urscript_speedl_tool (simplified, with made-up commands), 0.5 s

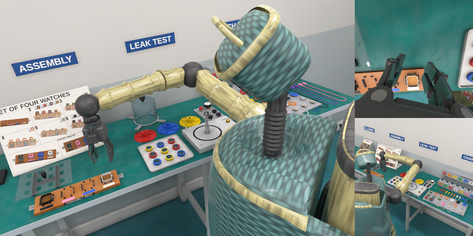R -372 602 824, -1 100 1, 100 1 4, 53. Base. Camera 1459, -5 49 87, 99 11 0

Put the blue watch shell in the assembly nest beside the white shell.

speedl(in_tool([0.176, 0.217, -0.005, 0.00, -0.01, 0.41]), a=5)
rq_move(135)
set_base([0.000, 0.000, 0.000])
